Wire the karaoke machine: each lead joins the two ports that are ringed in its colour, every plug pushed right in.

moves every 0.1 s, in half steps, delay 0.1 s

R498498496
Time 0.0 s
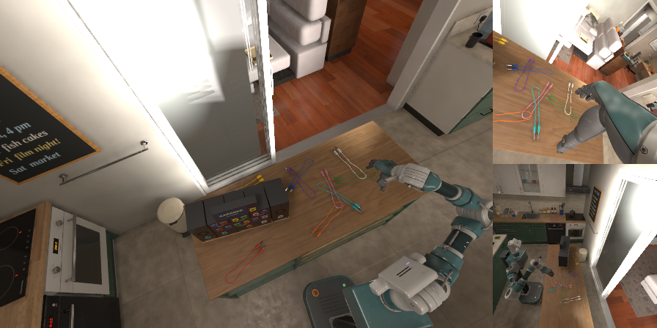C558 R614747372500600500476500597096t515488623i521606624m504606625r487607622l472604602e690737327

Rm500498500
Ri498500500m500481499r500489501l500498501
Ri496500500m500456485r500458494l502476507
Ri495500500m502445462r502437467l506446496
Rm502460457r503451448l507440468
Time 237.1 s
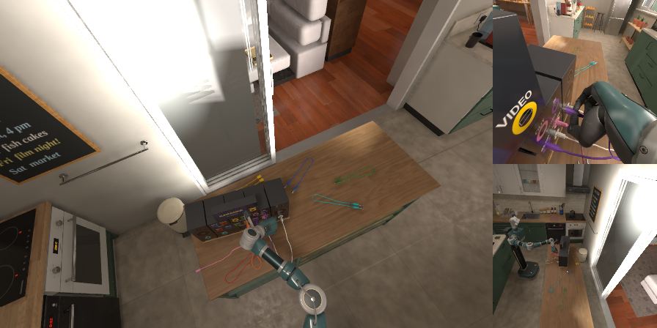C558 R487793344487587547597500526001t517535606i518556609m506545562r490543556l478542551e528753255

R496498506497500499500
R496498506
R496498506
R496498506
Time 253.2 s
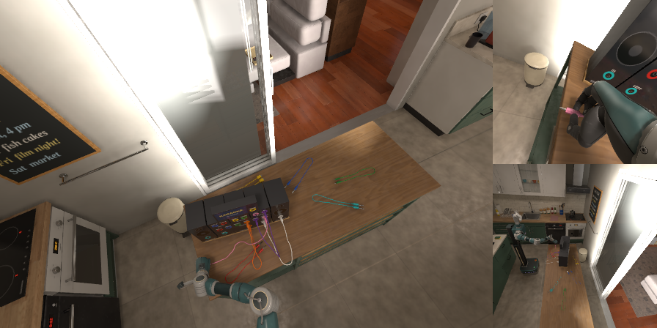C558 R393837294481598502485495599000t518535606i519556608m507544564r491541557l479541552e484767252

R567450527511538504500t501508496i502493496m500501499
R568450528512538505500t501509495i502491495r499501499
R566448529512538505500t501511495i502490494r500502499
R565450528511538504500t501511494i501489493
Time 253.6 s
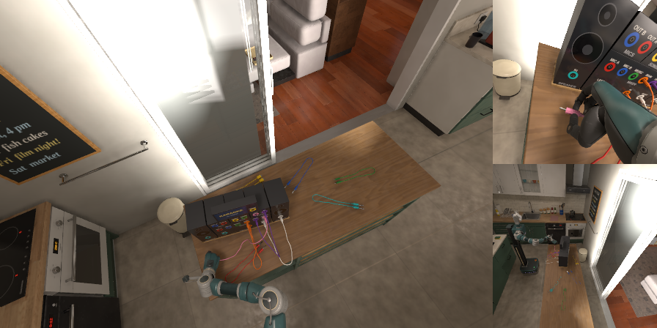C558 R407827301479597515512487598001t518535606i520556608m507545563r490542556l478542551e493762253

R565450528513538503500t502512494i502488493
R567450527513540503500t502513493i500488492
R567452527511540504500t503514492i500487492
R571456529511538504500
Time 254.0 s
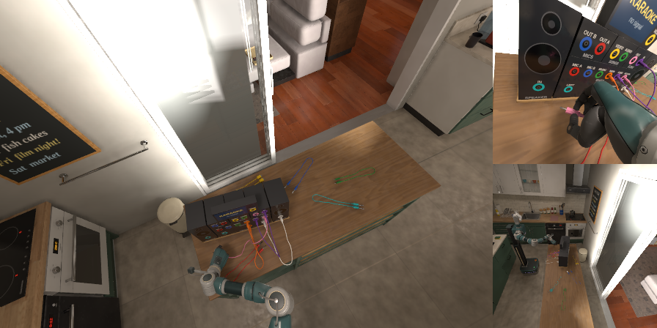C558 R421817308483594528539480590000t518535606i519555608m507545563r490543556l478542551e499759252

R573460530511538504500
R578464530511538504500
R581464531511538504500
R581466533513538504500
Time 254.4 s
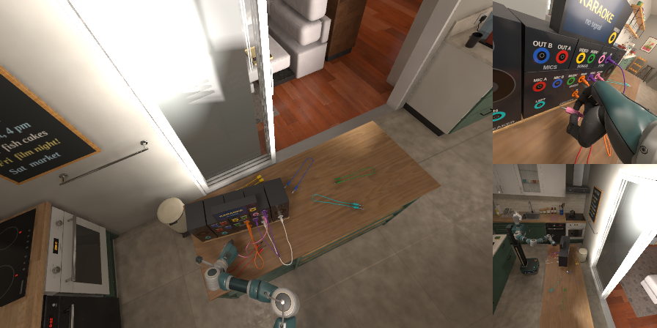C558 R437809315489592539562476575000t518535606i519555608m507545563r490543556l478542551e504756252

R581466533513540504500
R581468533511540504500
R581466533511538504500
R581468533511538504500
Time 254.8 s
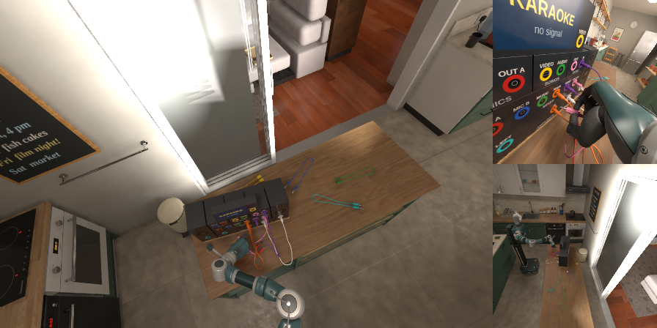C558 R454802323498588548581473553000t518535606i519555608m507545563r490543556l478542551e508755251

R581466533513538503500e505478497
R577468533511538504500e499472498
R572466536511536504500e494486501
R555474537508528503500e487496502
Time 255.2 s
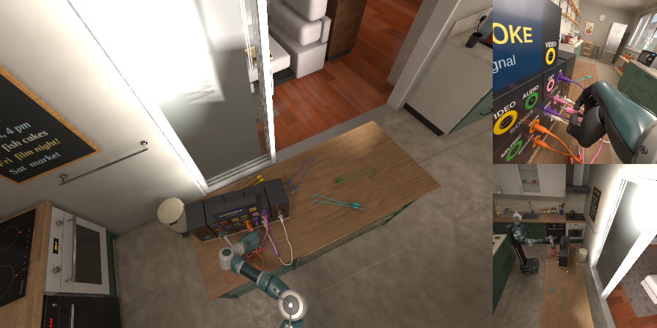C558 R472795331509584553592472527000t518535606i519555608m507545563r490543556l478542551e510751250

R531484540507518501500
R511490535504510500500
R497494526
R496498513
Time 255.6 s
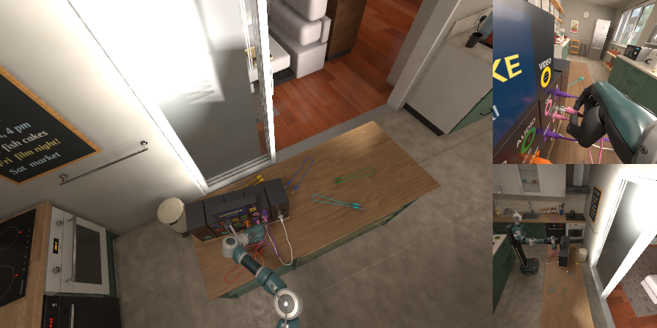C558 R478792339515582555595473515000t518535606i519555608m507545563r490543556l478542551e506751251

hold
hold
R500498496
R499500498498498501500
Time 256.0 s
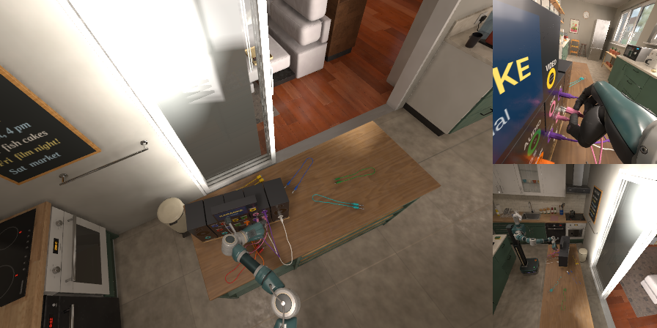C558 R477792341515582555595473515000t518535606i519555608m507545563r490543556l478542551e504751251

R496500502496494500500
R496502506495492498500
R496502506494492496500
R496502504495494498500
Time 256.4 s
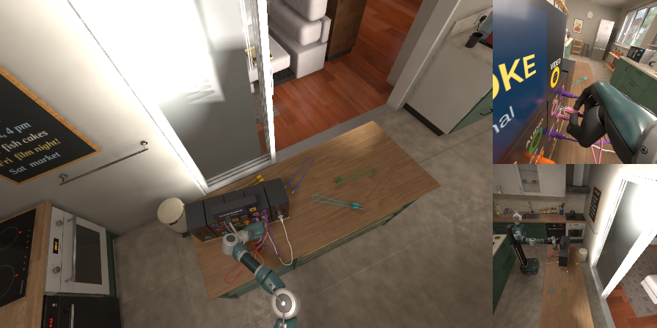C558 R477793342513584553594473519000t518535606i519555608m507545563r490543556l478542551e504751251

R496500504
R496498504
R496498504
R497498504
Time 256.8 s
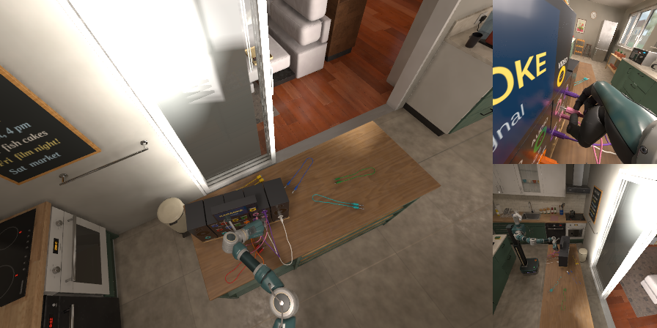C558 R476794343513585552594473522000t518535606i519555608m507545563r490543556l478542551e503751252

R497498504
R497496504503500501500
R496494502
R496492502505500502500
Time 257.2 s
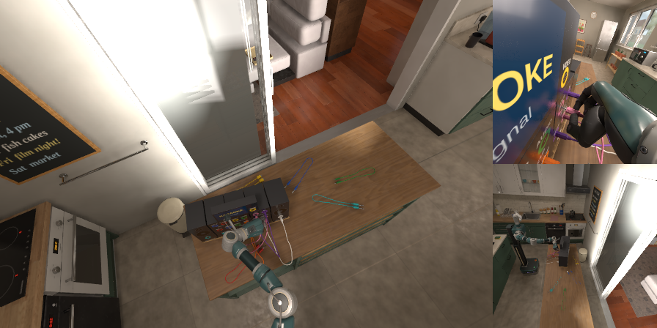C558 R476793345512584552594473522000t518535606i519555608m507545563r490543556l478542551e501751252

R497492504505500502500
R497494504
R498500496499500498500
hold
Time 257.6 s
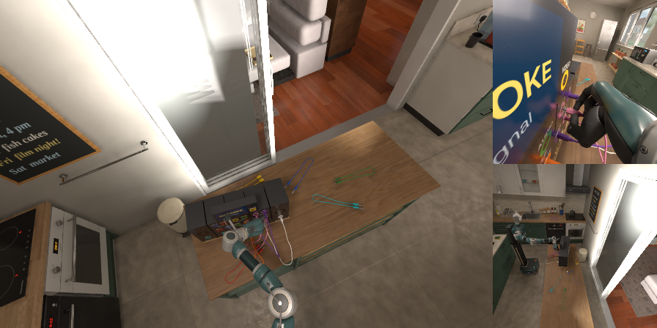C558 R476793345512583554594473521000t517535606i519555608m507545563r490543556l478542551e501751252

hold
hold
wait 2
Rt502519489i504483488
R499496498503500501500t502523485i505479484
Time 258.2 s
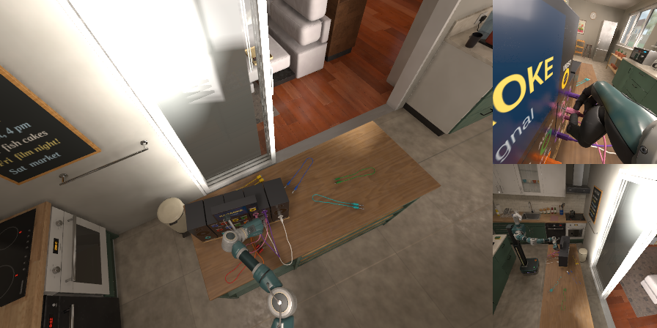C558 R476793345512584554594472521000t518535606i519555608m507545563r490543556l478542551e501751252

R499494498505500502500
R499494498508500503500t503524484i505477483
R497494499508500503500
R496494502
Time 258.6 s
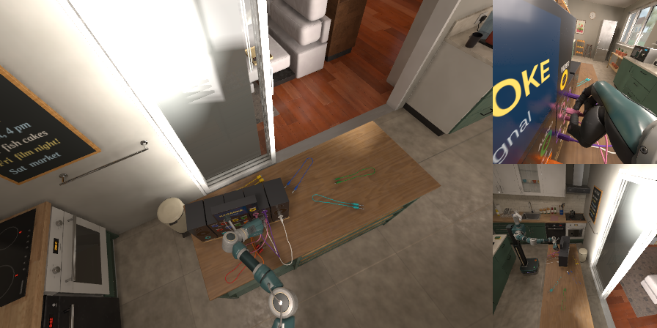C558 R476793346511582556594473520000t517535606i519555608m507545563r490543556l478542551e502751252

R496496504503502501500
R495496507502504499500
R495496507
R494496510502502499500
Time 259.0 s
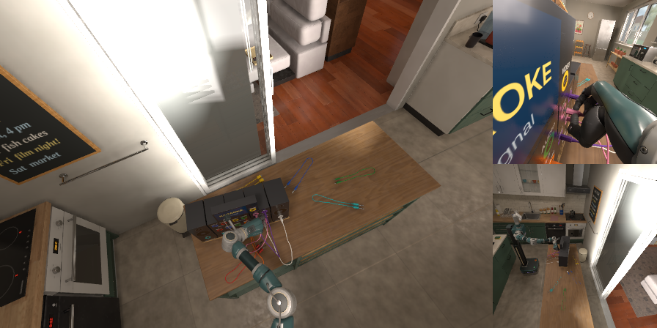C558 R476792346512581557595473518000t516535606i519555609m507545563r490543556l478542551e501752252

R495498512503502501500
R494498514501504502500
hold
R496498509
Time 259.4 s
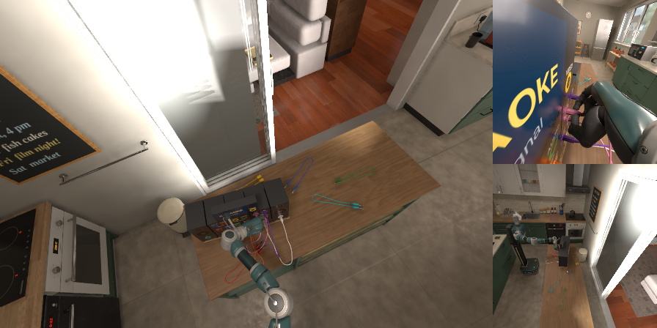C558 R475792348513581557595473516000t515535606i519555609m507545563r490543556l478542551e497752252

R496498506502500499500
hold
hold
R497498504t504516491i503485490
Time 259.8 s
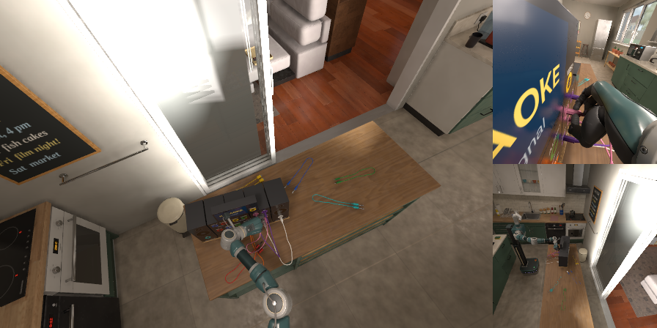C558 R475792348514580558595473515000t515535606i519555609m507545563r490543556l478542551e496753252

R497500499t501503499i501497499
Rt500499500i500501500
R497498499t500498500
R497494495t500498500i499501500
